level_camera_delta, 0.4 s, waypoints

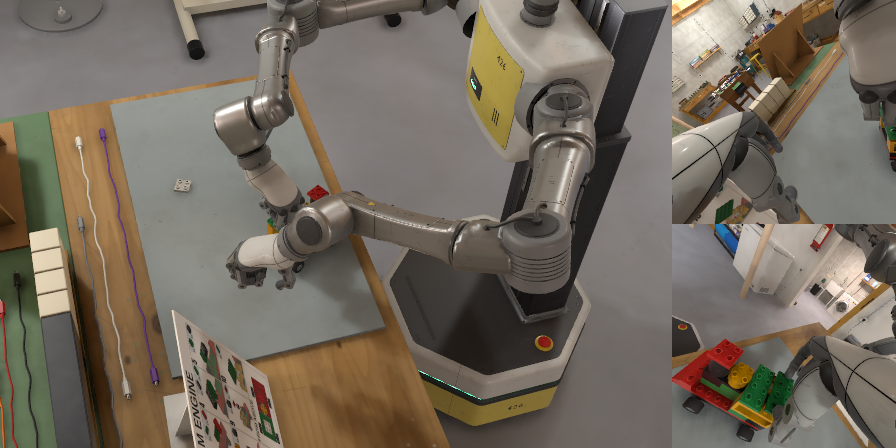R -46 1393 1184, 0 100 0, 70 0 -71, 29, tips 15 20 122, 17 80 123, 7 49 67, -11 47 60. L -82 1356 1011, 0 100 0, 99 0 -14, 34, tips 14 -16 125, 16 -86 127, 7 -47 80, -11 -44 71. Base. Camera 1518, 3 76 65, 100 -4 0

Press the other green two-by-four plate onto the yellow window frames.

R499503501500500500485t500508499i501493498m500500500r500500500 L500500500500500500499t500500500i500501499m500500500r500500500 B500500500
